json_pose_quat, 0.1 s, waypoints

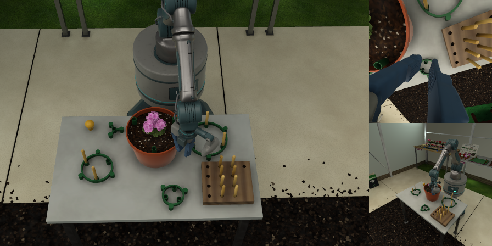R 560 -174 199, 0 -1 -100, 87 50 -1, 19. Base. Camera 1368 -579 1657, -52 25 -82, 41 91 2
{"arm": {"position": [0.560, -0.174, 0.199], "rotation": [0.001, 0.500, 0.866, -0.006], "gripper": 0.019}, "base": [0.000, 0.000, 0.000]}

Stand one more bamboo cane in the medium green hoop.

{"arm": {"position": [0.585, -0.076, 0.167], "rotation": [-0.003, 0.503, 0.864, 0.000]}, "base": [0.000, -0.001, 0.000]}
